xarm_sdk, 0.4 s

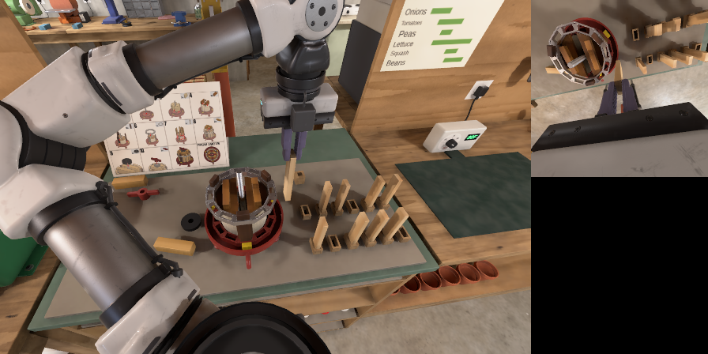R 566 -106 1197, 1 -1 -100, 0 -100 1, 11. Base. Camera 250 -11 1468, 69 -10 -72, -14 -99 0
arm.set_servo_cartesian([565.7, -105.6, 1197.4, 179.6, -0.4, 0.3])
arm.set_gripper_position(84)
base.move(0.0, 0.0, 0.0)

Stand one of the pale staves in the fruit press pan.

arm.set_servo_cartesian([563.7, -1.4, 1221.3, 180.0, 0.0, 0.3])
arm.set_gripper_position(0)
base.move(0.1, 0.0, 0.0)
